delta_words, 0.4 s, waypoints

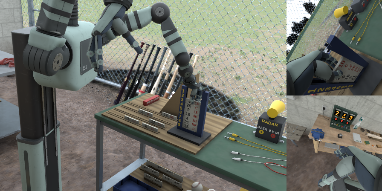R -42 165 627, 44 88 -18, -84 33 -43, 81, tips 13 -10 103, 18 89 104, 3 90 105, -11 90 102. L 295 562 1375, -3 100 0, -72 -3 -69, 18, tips 13 -24 104, 19 -55 105, 4 -54 106, -10 -50 102. Base. Camera 766, 2 37 93, 100 -7 0

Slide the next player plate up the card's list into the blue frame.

R left 1 tipaway 0 L right 0 open 2t499501500i498500500m499498500r500495500 B500500499
